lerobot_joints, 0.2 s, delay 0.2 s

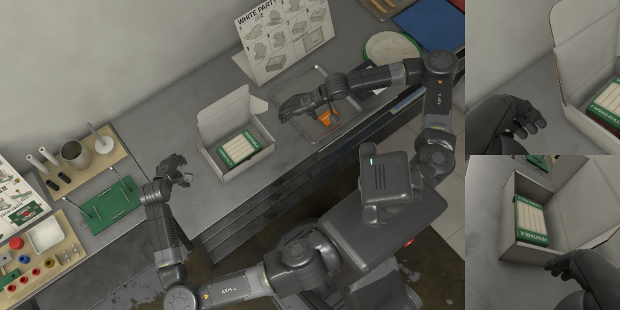R joints 90 55 -101 114 78 -43 5, 440 -141 943, 5 -4 -100, 54 84 0, 96, tips 15 -14 122, 21 108 123, 4 108 124, -12 109 120, -28 107 101. L joints 51 68 -43 96 95 -61 3, 488 314 1003, -10 -33 -94, -93 38 -4, 64, tips 15 -7 124, 21 -86 125, 4 -86 126, -12 -86 121, -28 -89 109. Torso joints 325. Base. Camera -43 423 2261, 36 -20 -91, -58 -81 -5
{"right_j1.pos": 89.9, "right_j2.pos": 54.6, "right_j3.pos": -100.9, "right_j4.pos": 114.3, "right_j5.pos": 77.5, "right_j6.pos": -42.9, "right_j7.pos": 5.1, "right_grip.pos": 100, "right_thumb_x.pos": 14.8, "right_thumb_y.pos": -14.0, "right_thumb_z.pos": 122.4, "right_index_x.pos": 20.8, "right_index_y.pos": 108.0, "right_index_z.pos": 123.3, "right_middle_x.pos": 4.3, "right_middle_y.pos": 108.5, "right_middle_z.pos": 124.1, "right_ring_x.pos": -12.4, "right_ring_y.pos": 109.4, "right_ring_z.pos": 120.1, "right_little_x.pos": -28.2, "right_little_y.pos": 106.5, "right_little_z.pos": 100.9, "left_j1.pos": 50.9, "left_j2.pos": 67.6, "left_j3.pos": -42.8, "left_j4.pos": 96.5, "left_j5.pos": 95.3, "left_j6.pos": -61.1, "left_j7.pos": 2.7, "left_grip.pos": 66, "left_thumb_x.pos": 15.1, "left_thumb_y.pos": -7.3, "left_thumb_z.pos": 124.4, "left_index_x.pos": 20.7, "left_index_y.pos": -85.9, "left_index_z.pos": 125.5, "left_middle_x.pos": 3.8, "left_middle_y.pos": -86.3, "left_middle_z.pos": 125.5, "left_ring_x.pos": -12.3, "left_ring_y.pos": -86.4, "left_ring_z.pos": 121.5, "left_little_x.pos": -27.9, "left_little_y.pos": -88.5, "left_little_z.pos": 109.4, "t1.pos": 324.7, "forward.pos": 0.0, "left.pos": 0.0, "turn_left.pos": 0.0}

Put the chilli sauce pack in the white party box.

{"right_j1.pos": 86.3, "right_j2.pos": 62.8, "right_j3.pos": -97.4, "right_j4.pos": 106.7, "right_j5.pos": 106.7, "right_j6.pos": -49.0, "right_j7.pos": -42.3, "right_grip.pos": 100, "right_thumb_x.pos": 15.0, "right_thumb_y.pos": -13.5, "right_thumb_z.pos": 122.1, "right_index_x.pos": 21.1, "right_index_y.pos": 108.6, "right_index_z.pos": 122.6, "right_middle_x.pos": 4.4, "right_middle_y.pos": 109.2, "right_middle_z.pos": 124.2, "right_ring_x.pos": -12.4, "right_ring_y.pos": 109.3, "right_ring_z.pos": 120.0, "right_little_x.pos": -27.8, "right_little_y.pos": 106.1, "right_little_z.pos": 100.3, "left_j1.pos": 51.0, "left_j2.pos": 67.6, "left_j3.pos": -42.8, "left_j4.pos": 96.5, "left_j5.pos": 95.2, "left_j6.pos": -61.1, "left_j7.pos": 2.8, "left_grip.pos": 67, "left_thumb_x.pos": 15.6, "left_thumb_y.pos": -7.5, "left_thumb_z.pos": 124.4, "left_index_x.pos": 20.7, "left_index_y.pos": -86.1, "left_index_z.pos": 125.5, "left_middle_x.pos": 3.8, "left_middle_y.pos": -86.1, "left_middle_z.pos": 125.5, "left_ring_x.pos": -12.3, "left_ring_y.pos": -86.6, "left_ring_z.pos": 121.5, "left_little_x.pos": -27.8, "left_little_y.pos": -88.5, "left_little_z.pos": 109.4, "t1.pos": 324.7, "forward.pos": 0.0, "left.pos": 0.0, "turn_left.pos": 0.0}
